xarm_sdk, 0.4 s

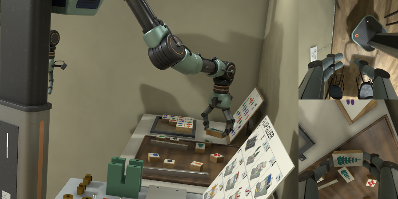R 426 -496 78, 0 -1 -100, -6 -100 1, 67, tips 0 -43 145, 12 41 146, -12 41 146. L 220 229 118, 0 0 -100, -82 -58 0, 25, tips 0 22 145, 12 -21 146, -12 -21 146. Base. Camera -1198 -1247 560, 81 54 -21, 57 -82 9
right.set_servo_cartesian([425.9, -496.4, 78.3, 179.6, 0.1, -3.2])
right.set_gripper_position(454)
right.move_thumb(0.0, -43.1, 145.3)
right.move_index(11.5, 41.4, 146.5)
right.move_middle(-11.5, 41.4, 146.5)
left.set_servo_cartesian([220.4, 229.2, 118.4, 180.0, 0.3, -54.9])
left.set_gripper_position(172)
left.move_thumb(0.0, 22.0, 145.4)
left.move_index(11.5, -20.6, 146.3)
left.move_middle(-11.5, -20.6, 146.3)
base.move(0.0, 0.0, 0.0)

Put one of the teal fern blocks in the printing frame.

right.set_servo_cartesian([455.6, -391.0, 76.0, 180.0, 0.1, 15.0])
right.set_gripper_position(355)
right.move_thumb(0.0, -35.5, 144.5)
right.move_index(11.5, 35.9, 146.6)
right.move_middle(-11.5, 35.9, 146.2)
left.set_servo_cartesian([220.5, 229.1, 118.4, 180.0, 0.2, -54.9])
left.set_gripper_position(175)
left.move_thumb(0.0, 22.8, 144.9)
left.move_index(11.5, -20.7, 146.2)
left.move_middle(-11.5, -20.7, 146.2)
base.move(-0.1, 0.0, 0.0)
